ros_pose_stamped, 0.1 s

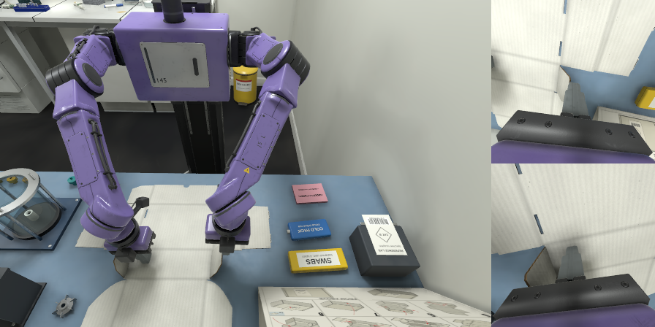R 631 -44 15, 1 8 -100, 1 100 8, 0. L 632 174 73, 0 -8 -100, 1 100 -8, 0. Base. Camera 883 211 655, -68 2 -73, 1 100 2
right_pose: {position: {x: 0.6314, y: -0.0438, z: 0.0152}, orientation: {x: 0.004, y: 0.999, z: 0.039, w: 0.006}}
right_gripper: {position: 0.0000}
left_pose: {position: {x: 0.6323, y: 0.1741, z: 0.0732}, orientation: {x: 0.003, y: 0.999, z: -0.042, w: 0.001}}
left_gripper: {position: 0.0000}
base: {forward: 0.0000, left: 0.0000, turn_left: 0.000}

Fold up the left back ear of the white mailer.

right_pose: {position: {x: 0.6306, y: -0.0415, z: 0.0105}, orientation: {x: 0.004, y: 0.999, z: 0.043, w: 0.002}}
left_pose: {position: {x: 0.6324, y: 0.1319, z: 0.0750}, orientation: {x: 0.004, y: 0.999, z: -0.047, w: 0.000}}
